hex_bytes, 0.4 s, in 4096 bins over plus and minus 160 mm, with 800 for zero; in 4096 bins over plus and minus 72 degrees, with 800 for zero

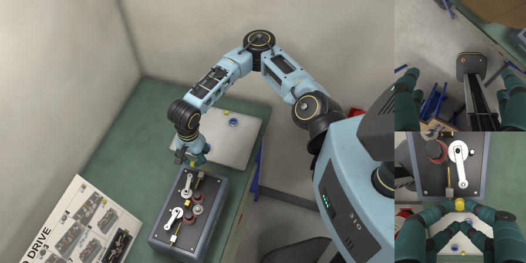R -103 935 552, 1 100 0, -93 1 36, 10, tips 18 -14 130, 19 13 130, -19 5 130, -19 -6 130. L 28 761 55, 0 100 0, -26 0 97, 112, tips 19 66 131, 19 -66 131, -19 -66 131, -19 66 131. Base. Camera 1978, -8 82 57, 100 10 0

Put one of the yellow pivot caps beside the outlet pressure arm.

84980E89C800800800FFF8008008008008008008008008008008008007FB7FC7FF800800800000800800800800800800800800800800800800800800800
